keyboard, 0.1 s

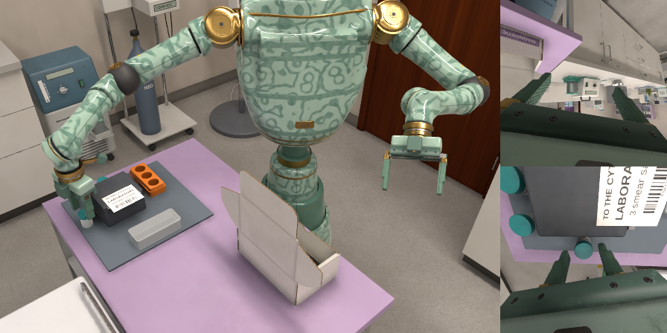R -455 847 881, 0 100 0, 81 0 -58, 51. L 374 707 805, -18 62 -76, 90 -21 -39, 110. Base. Camera 911, 0 62 78, 100 1 0

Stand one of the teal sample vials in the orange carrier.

R> f2
